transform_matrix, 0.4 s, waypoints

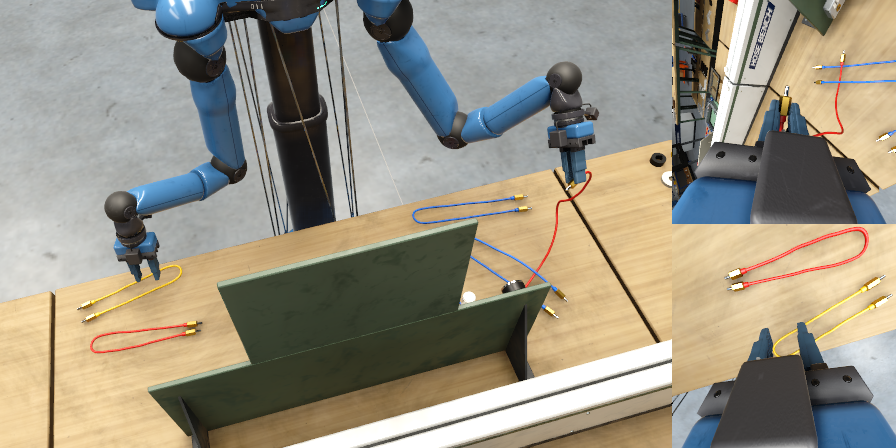R 298 -491 132, 25 -4 -97, -17 -98 0, 38. L 467 547 357, 70 -2 -71, -69 -27 -67, 16. Base. Camera 1206 -140 1473, -57 10 -82, 24 97 -6
right matrix: 0.951 -0.174 0.254 0.298 -0.169 -0.985 -0.042 -0.491 0.258 -0.003 -0.966 0.132; gripper: 0.038
left matrix: 0.173 -0.691 0.702 0.467 -0.964 -0.266 -0.023 0.547 0.202 -0.672 -0.712 0.357; gripper: 0.016
base: 0.000 0.000 0.000

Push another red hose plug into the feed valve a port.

left matrix: 0.440 -0.498 0.747 0.390 -0.851 -0.496 0.171 0.660 0.286 -0.711 -0.642 0.436; gripper: 0.000
